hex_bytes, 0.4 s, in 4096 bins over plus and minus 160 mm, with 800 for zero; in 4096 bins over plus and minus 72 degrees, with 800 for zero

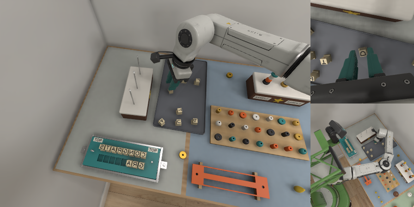R 63 487 320, -17 98 -5, -24 0 97, 24. Base. Head 11 64. Camera 1350, 0 90 43, 100 0 0

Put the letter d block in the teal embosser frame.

7F27FE836800800800BF0800800800800800
